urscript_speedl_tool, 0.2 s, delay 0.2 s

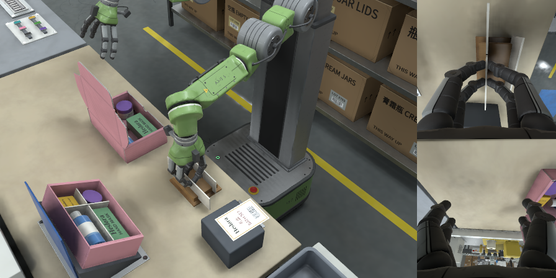R -381 807 1273, -37 91 -20, 61 7 -79, 126, tips 19 -70 146, 18 71 147, -18 71 146, -18 -71 147. L -61 921 781, 0 100 0, 78 0 62, 0, tips 18 7 146, 18 -7 146, -18 -7 146, -18 7 146. Base. Camera 977, 0 70 71, 100 0 0

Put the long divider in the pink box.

speedl(in_tool([0.000, 0.000, 0.000, 0.00, 0.00, 0.00]), a=5) # right
rq_move(1) # right
set_thumb([0.000, 0.000, 0.000]) # right
set_index([0.000, 0.000, 0.000]) # right
set_middle([0.000, 0.000, 0.000]) # right
set_ring([0.000, 0.000, 0.000]) # right
speedl(in_tool([0.003, -0.004, -0.095, 0.00, 0.00, 0.00]), a=5) # left
rq_move(255) # left
set_thumb([0.000, 0.000, 0.000]) # left
set_index([0.000, 0.000, 0.000]) # left
set_middle([0.000, 0.000, 0.000]) # left
set_ring([0.000, 0.000, 0.000]) # left
set_base([0.000, 0.000, 0.00])
